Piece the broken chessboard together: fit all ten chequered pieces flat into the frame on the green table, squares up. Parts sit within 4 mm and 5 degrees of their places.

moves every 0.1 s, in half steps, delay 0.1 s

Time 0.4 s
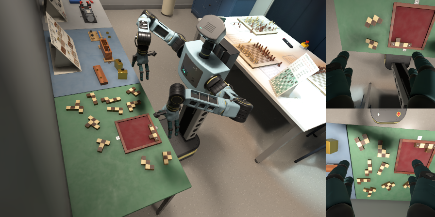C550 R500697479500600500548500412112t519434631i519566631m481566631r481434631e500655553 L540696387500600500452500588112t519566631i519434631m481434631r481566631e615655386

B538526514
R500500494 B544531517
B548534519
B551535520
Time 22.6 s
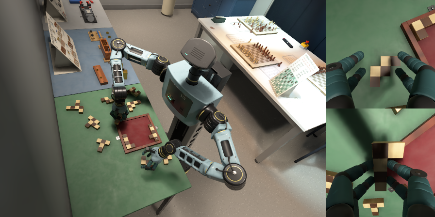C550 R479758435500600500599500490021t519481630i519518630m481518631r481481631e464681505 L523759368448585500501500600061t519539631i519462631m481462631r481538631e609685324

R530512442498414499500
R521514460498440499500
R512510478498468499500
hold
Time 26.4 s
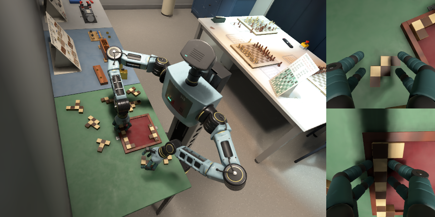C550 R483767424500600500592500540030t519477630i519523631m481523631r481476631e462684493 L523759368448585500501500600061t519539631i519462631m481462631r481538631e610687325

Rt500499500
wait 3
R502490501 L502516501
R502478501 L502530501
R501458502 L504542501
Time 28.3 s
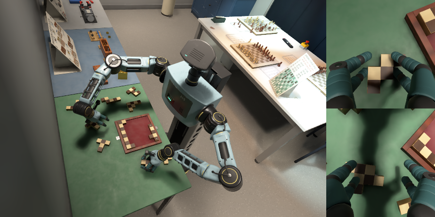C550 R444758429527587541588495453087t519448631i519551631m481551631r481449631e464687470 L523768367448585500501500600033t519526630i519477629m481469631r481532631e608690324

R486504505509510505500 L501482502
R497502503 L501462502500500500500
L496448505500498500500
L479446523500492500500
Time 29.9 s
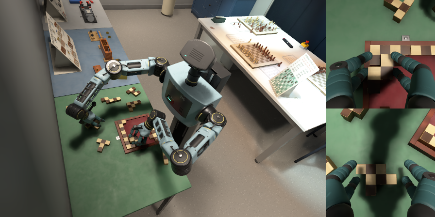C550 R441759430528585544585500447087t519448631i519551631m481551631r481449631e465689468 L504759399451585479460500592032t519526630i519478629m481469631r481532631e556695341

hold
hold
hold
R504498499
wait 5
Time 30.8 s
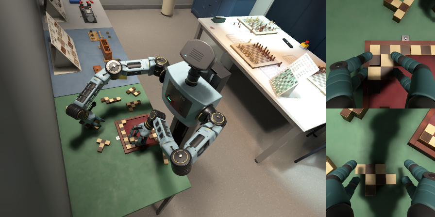C550 R441759430528585544585500447087t519448631i519551631m481551631r481449631e465689468 L504759399451585479460500592032t519526630i519478629m481469631r481532631e556695341

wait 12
L502504501
L502508501
L502512499
L502514501
L500516500
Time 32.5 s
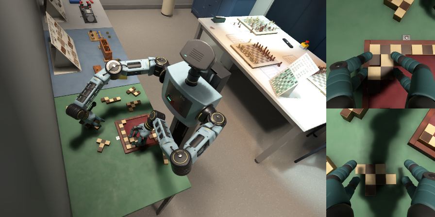C550 R441759430528585544585500447087t519448631i519551631m481551631r481449631e465689468 L504761399451585479460500592032t519526630i519478629m481469631r481532631e556696341

L500518500
L501518498
L502516499
L502512499
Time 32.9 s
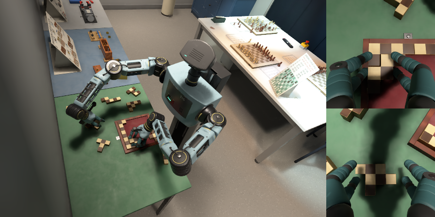C550 R441759430528585544585500447087t519448631i519551631m481551631r481449631e465689468 L504764399451585479460500592032t519526630i519478629m481469631r481532631e556698342

L503508497
hold
L502502499
hold
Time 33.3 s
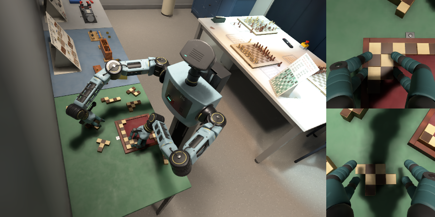C550 R441759430528585544585500447087t519448631i519551631m481551631r481449631e465689468 L504765399451585479460500592032t519526630i519478629m481469631r481532631e557698341

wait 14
Lt500503500i500497501m500506499r500494499
Lt500508501i500490502m500499500r500501500
Lt500511501i500485502m500494500r500506500
Li500487501m500493500r500506500
Lt500505500m500493500r500506500
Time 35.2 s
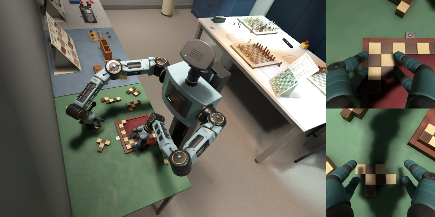C550 R441759430528585544585500447087t519448631i519551631m481551631r481449631e465689468 L504765399451585479460500592054t519536631i519466631m481466631r481536631e557698341

Lm500494500r500503500
Lt500501500m500495500r500501500
Lm500496500
hold
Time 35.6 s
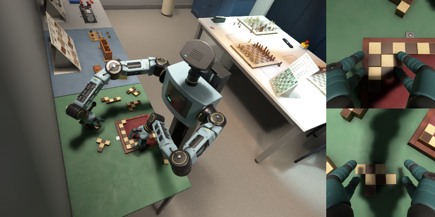C550 R441759430528585544585500447087t519448631i519551631m481551631r481449631e465689468 L504765399451585479460500592059t519538631i519463631m481460631r481538631e557699341

Lm500501500
Lm500502500
hold
Lm500502500
hold
R502506501 L502494501
R504520501 L502486501
R504532501 L502470501
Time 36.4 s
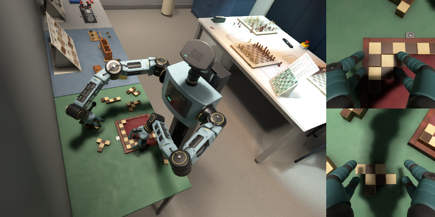C550 R441760430528585544585500447087t519448631i519551631m481551631r481449631e465689467 L504764399451585479460500592059t519538631i519463631m481462631r481538631e557698341

R504540501 L502454501
R502536501 L509448490501498498500
R501526502 L522456471502498492500
R502514501t500511500i500489500m500489500r500511500 L542468443506500487500
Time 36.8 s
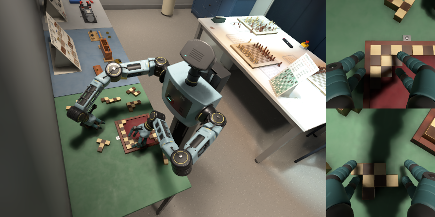C550 R441766430528585544585500447087t519448631i519551631m481551631r481449631e466693466 L505758398452585479460500592059t519538631i519463631m481462631r481538631e559694339

Rt500513500i500488500m500487500r500513500 L562476415508500479500
R504502499t500512500i500488500m500488500r500512500 L576482396511500474500
Rt500500501i500498500m500497500r500503500 L583484386512500470500
Rt500500501i500496500m500492500r500508500 L585486384513500468500
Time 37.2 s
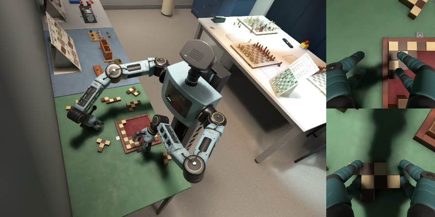C550 R441768430528585544585500447064t519461631i519540631m481545631r481455631e466694466 L515754384462591483460500592059t519538631i519463631m481462631r481538631e578690328

Rt500501500i500495500m500490500r500510500e502502494 L588488383513500468500e655476470
L588490383513498468500e647482486
Re502498492 L588492383513498468500e637488498
R501496502 L586494382513498468500e620494510
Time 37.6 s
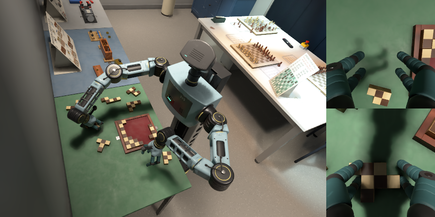C550 R442768430528585544585500447059t519461631i519536631m481544631r481455631e466693465 L529752365479597491460500592059t519538631i519463631m481462631r481538631e604686324

R501488502 L586498382513500468500
R501474502 L578500395512500470500
R501456502 L561502421510500478500
R514448504500502500500 L541504449506500485500
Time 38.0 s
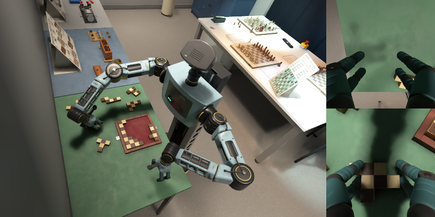C550 R442765430528585544585500447058t519461631i519536631m481544631r481455631e465691466 L543752346495600498460500592059t519538631i519463631m481462631r481538631e620687327

R542452507500508500500
R580464511500516500500e487464548
R618474516502524499500e488464565
R646482521502532499500e489472570 L502498501
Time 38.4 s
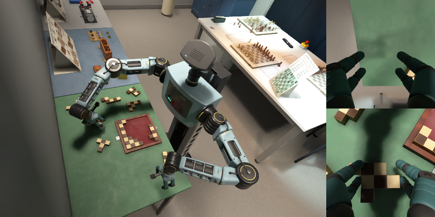C550 R449758431529586543582501443058t519461631i519536631m481544631r481455631e463685475 L547752341500600500460499592059t519538631i519463631m481462631r481538631e622687327

R662486521501534496500e492480566
R668490523501536496500
R668492523502538494500
R668494523502538494500
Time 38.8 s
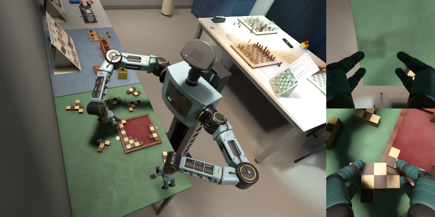C550 R476756434536585537570501429058t519461631i519535631m481544631r481455631e462682486 L547752341500600500460500592059t519538631i519463631m481462631r481538631e622687327

R668498521502538494500e500500531
R668502521501536496500e500500523
R670506522501536496500e499504510
R652508521499534496500e501512502
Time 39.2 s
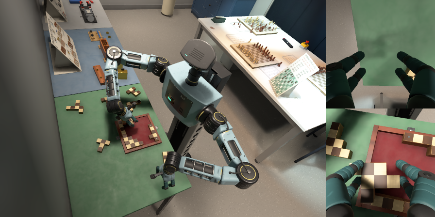C550 R503757437544585529554501416058t519461631i519535631m481544631r481455631e462682490 L547752341500600500460500592059t519538631i519463631m481462631r481538631e621687327

R618510517500526494500e499510496 Le498498501
R575512512500518494500
R540508507
hold
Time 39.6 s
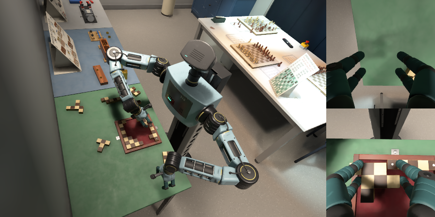C550 R522758439549584523542500409058t519461631i519535631m481544631r481455631e462683489 L547752341500600500460500592059t519538631i519463631m481462631r481538631e621687327

hold
R501500502500500500500
hold
hold
hold
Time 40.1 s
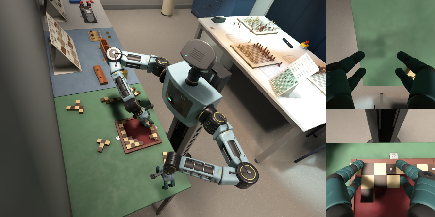C550 R523759439550584522541500409058t519461631i519535631m481544631r481455631e462683489 L547752341500600500460500592059t519538631i519463631m481462631r481538631e621687327

hold
R499500502
hold
hold
L499498504
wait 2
R499504502
R501508502
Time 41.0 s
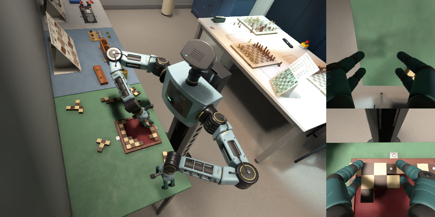C550 R523759439550584522541500409058t519461631i519535631m481544631r481455631e462684489 L547752342500600500460500592059t519538631i519463631m481462631r481538631e621687327

R501512502
R501516502
R500516500
R502514501
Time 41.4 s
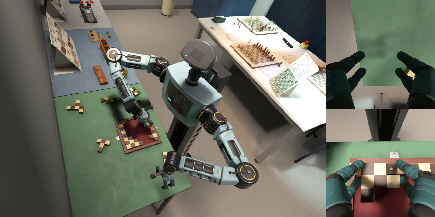C550 R523762439550584523541500409058t519461631i519535631m481544631r481455631e462685488 L547752342500600500460500592059t519538631i519463631m481462631r481538631e621687327

R502512501
R502510501
R500510500
R499510502
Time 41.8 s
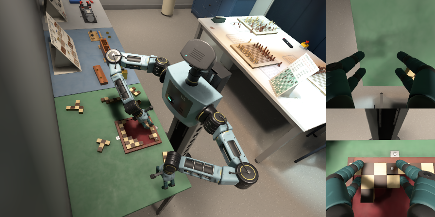C550 R523763439550584523541500409058t519461631i519535631m481544631r481455631e462686488 L547752342500600500460500592059t519538631i519463631m481462631r481538631e621687327

R501510502
R503512505
hold
hold
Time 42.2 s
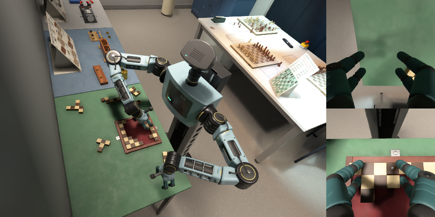C550 R523765439550584522541500409058t519461631i519535631m481544631r481455631e462687487 L547752342500600500460500592059t519538631i519463631m481462631r481538631e621687327

hold
R501500502
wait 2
Rt500499500i500502500m500492500r500508500
Rt500494501i500507501m500498501r500503501
Rt500490500i500513500m500504500r500496500
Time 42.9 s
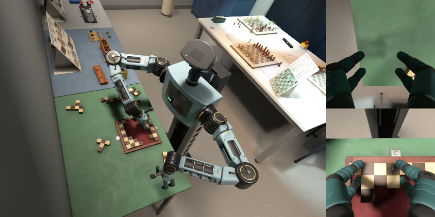C550 R523766439550584522541500409061t519460631i519537631m481545631r481455631e462687487 L547752342500600500460500592059t519538631i519463631m481462631r481538631e621687327

Rt500489500i500514500m500506500r500494500
Rm500507500r500494500
Rm500505500r500496500
Rm500502500
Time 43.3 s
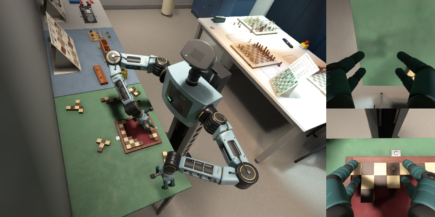C550 R523766439550584522541500409085t519449631i519551631m481551631r481449631e462687487 L547752342500600500460500592059t519538631i519463631m481462631r481538631e621687327

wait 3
R501490502
R501478502
R501458502
R498444499498498501500i500501500
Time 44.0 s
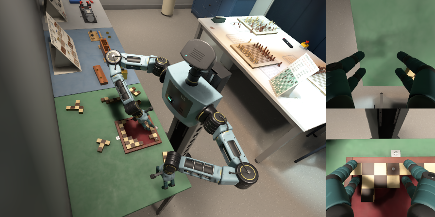C550 R523764439550584522541500409085t519449631i519551631m481551631r481449631e462686488 L547752342500600500460500592059t519538631i519463631m481462631r481538631e621687327

R484450489491486504500
R467466477481468507500e503476490
R444482462472444511500e500478477 L502500501
R429490450463426515500e503480468
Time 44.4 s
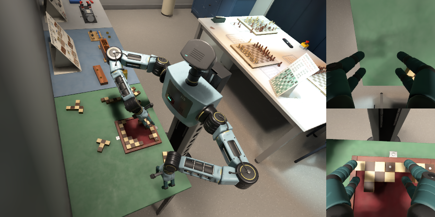C550 R520756437545587522550495414086t519449631i519551631m481551631r481449631e462682488 L547752342500600500460500592059t519538631i519463631m481462631r481538631e621687327

R418494443462412519500e502482463
R413498439463406521500e506484456
R411498438469402523500e507484452
R411500438475402524500
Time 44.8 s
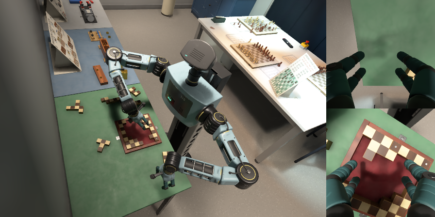C550 R506756427526595520586487450086t519449631i519551631m481551631r481449631e463679482 L547752341500600500460500592059t519538631i519463631m481462631r481538631e621687327

R411500438481400524500
R411500438487400525500
R411502438493398527500e512486447
R411504438497398526500
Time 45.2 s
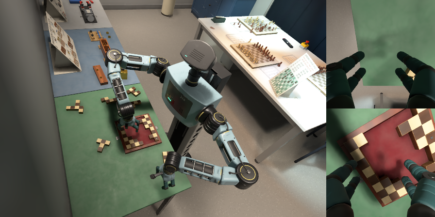C550 R490756417502598518600496506086t519449631i519551631m481551631r481449631e464677474 L547752341500600500460500592059t519538631i519463631m481462631r481538631e621687327

R411504438503398528500
R411504438509400527500
R412506441515400529500e520492443
R411508440521402531500
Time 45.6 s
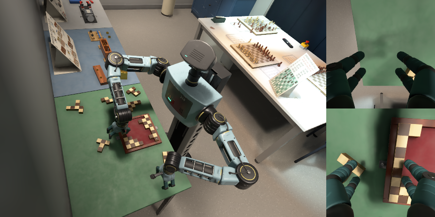C550 R475757406479597515579508560086t519449631i519551631m481551631r481449631e467676465 L547752341500600500460500592059t519538631i519463631m481462631r481538631e621687327

R411508438527404530500
R414510441531408531500
R432510454526426526500
R453510468519448520500
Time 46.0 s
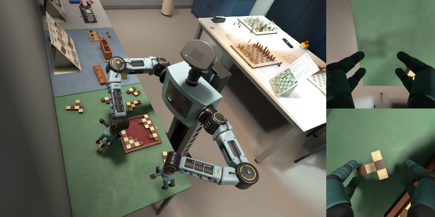C550 R460758396456589512535505593086t519449631i519551631m481551631r481449631e470677456 L547752341500600500460500592059t519538631i519463631m481462631r481538631e621687327

R473506484511472511500
hold
hold
hold
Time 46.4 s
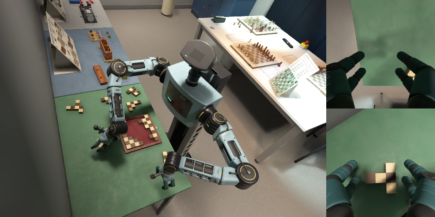C550 R455759392449585510519499598086t519449631i519551631m481551631r481449631e472677454 L547752341500600500460500592059t519538631i519463631m481462631r481538631e621687327

hold
R501516502
R501530502498498501500
R501540502
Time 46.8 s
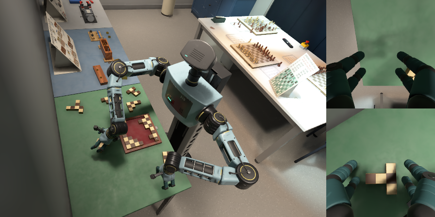C550 R455761392449585510518500598086t519449631i519551631m481551631r481449631e472678454 L547752341500600500460500592059t519538631i519463631m481462631r481538631e621687327

R501540502
R501530502
R501520502500500500500t500505500i500495500m500494500r500506500
R501510502t500511500i500489500m500488500r500512500
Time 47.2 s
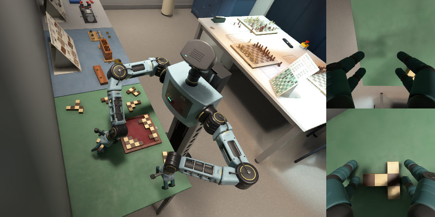C550 R455767392448585509518500598082t519451631i519550631m481549631r481451631e472682453 L547752341500600500460500592059t519538631i519463631m481462631r481538631e621687327

Rt500511500i500489500m500488500r500512500
R501502502t500505500i500496500m500496500r500504500
Rt500499500i500498500m500496500r500504500
Rt500501500i500495500m500490500r500510500
Ri500494500
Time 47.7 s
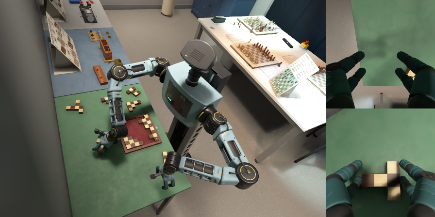C550 R455768392448585509518500598068t519458631i519542631m481545631r481455631e472682453 L547752341500600500460500592059t519538631i519463631m481462631r481538631e621687327

Rt500506500i500491500m500486500r500514500
hold
R499492502
R499482504e502484499
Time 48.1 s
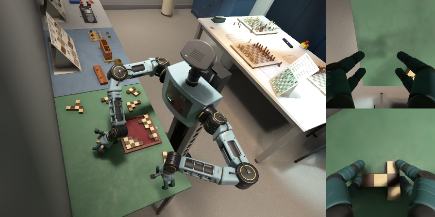C550 R455767392448585509518500598054t519463631i519534631m481544631r481455631e472682453 L547752341500600500460500592059t519538631i519463631m481462631r481538631e621687327

R499462504e501472504
R503448503500504500500e500470506
R521450508500520500500t500499500i500504500m500492500r500508500e505480497
R542462512500542500500m500491500r500510500e513492481
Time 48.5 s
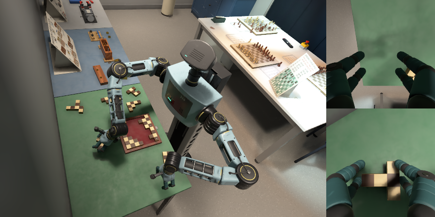C550 R456761393449585511521500598053t519464631i519533631m481544631r481455631e472678453 L547752341500600500460500592059t519538631i519463631m481462631r481538631e621687327

R568474518500570500500m500489500r500511500e523508461
R589480522500592500500m500488500r500512500e530514452
R603486526500604500500m500487499r500514499e533520449
R608490529502610499500m500485499r500515499
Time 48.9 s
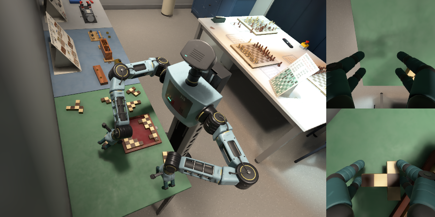C550 R469757396459585531562501579058t519463631i519537631m481544631r481455631e476679447 L547752341500600500460500592059t519538631i519463631m481462631r481538631e621687327

R608492529502612499500m500484499r500516499
R608494531502614499500m500483499r500517499
R608496531502614499500m500482499r500519499e502526494
R607496533502614499500m500480498r500520498e491516510
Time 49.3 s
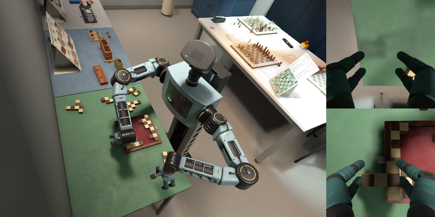C550 R487756401486586550597501526058t519463631i519537631m481544631r481456631e478683444 L547752341500600500460500592059t519538631i519463631m481462631r481538631e621687327

R607498533502614499500m500479498r500521498
R607500533501614498500m500478498r500522498
R607500533501614498500m500477498r500523498e463514552
R606502535501614498500m500475497r500524497e460506564 Le496500501
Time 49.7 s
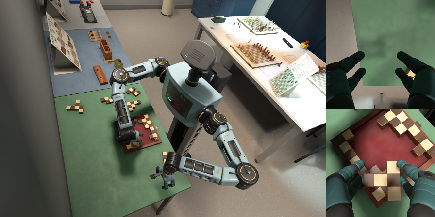C550 R506756406518586548593501462058t519463631i519537631m481544631r481456631e474685449 L547752341500600500460500592059t519538631i519463631m481462631r481538631e621687327

R606504537501614496500m500474497r500526497e460500572
R604508537501610496500m500473497
R585508529501590496500m500472496r500528496
R561510521501564496500m500471496r500529496
